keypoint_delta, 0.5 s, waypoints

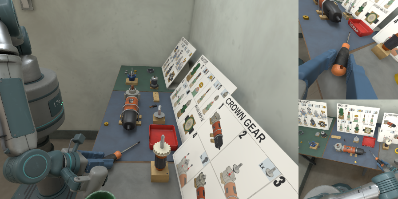R -116 488 435, 59 57 57, 74 -9 -67, 33. Base. Camera 513, 2 48 88, 100 -4 0

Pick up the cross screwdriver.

R500460501523498478476503521 B500500500
